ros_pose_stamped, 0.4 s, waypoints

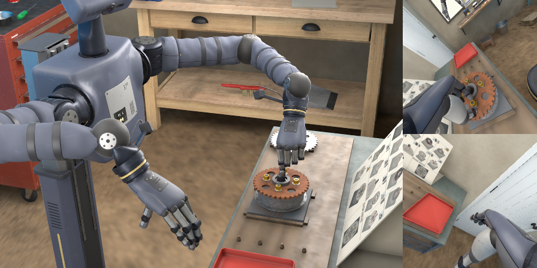R 468 -395 1106, 0 0 -100, 100 0 0, 96, tips 15 -12 123, 21 106 124, 4 106 125, -13 107 122, -28 104 102. L 542 119 973, 0 0 -100, -16 99 0, 8, tips 15 -30 124, 16 -63 125, 6 -43 72, -10 -41 65, -22 -39 60. Base. Camera 939 -1207 1826, -38 79 -48, 91 42 -4
right_pose: {position: {x: 0.4679, y: -0.3954, z: 1.1057}, orientation: {x: -0.707, y: -0.707, z: 0.000, w: 0.000}}
right_gripper: {position: 0.0960}
right_thumb: {thumb_x: 0.0149, thumb_y: -0.0120, thumb_z: 0.1231}
right_index: {index_x: 0.0211, index_y: 0.1056, index_z: 0.1242}
right_middle: {middle_x: 0.0039, middle_y: 0.1063, middle_z: 0.1253}
right_ring: {ring_x: -0.0126, ring_y: 0.1067, ring_z: 0.1216}
right_little: {little_x: -0.0282, little_y: 0.1044, little_z: 0.1022}
left_pose: {position: {x: 0.5418, y: 0.1194, z: 0.9734}, orientation: {x: -0.082, y: 0.997, z: 0.002, w: 0.001}}
left_gripper: {position: 0.0076}
left_thumb: {thumb_x: 0.0148, thumb_y: -0.0299, thumb_z: 0.1239}
left_index: {index_x: 0.0157, index_y: -0.0626, index_z: 0.1254}
left_middle: {middle_x: 0.0063, middle_y: -0.0426, middle_z: 0.0721}
left_ring: {ring_x: -0.0099, ring_y: -0.0411, ring_z: 0.0648}
left_little: {little_x: -0.0215, little_y: -0.0392, little_z: 0.0595}
base: {forward: 0.0000, left: 0.0000, turn_left: 0.000}

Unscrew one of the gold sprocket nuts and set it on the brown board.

right_pose: {position: {x: 0.4682, y: -0.3960, z: 1.1057}, orientation: {x: -0.707, y: -0.707, z: 0.000, w: 0.001}}
left_pose: {position: {x: 0.5420, y: 0.1190, z: 0.9728}, orientation: {x: 0.282, y: 0.959, z: 0.001, w: 0.002}}
left_gripper: {position: 0.0092}
left_thumb: {thumb_x: 0.0141, thumb_y: -0.0299, thumb_z: 0.1239}
left_index: {index_x: 0.0146, index_y: -0.0651, index_z: 0.1253}
left_middle: {middle_x: 0.0062, middle_y: -0.0432, middle_z: 0.0735}
left_ring: {ring_x: -0.0099, ring_y: -0.0406, ring_z: 0.0651}
left_little: {little_x: -0.0213, little_y: -0.0391, little_z: 0.0592}
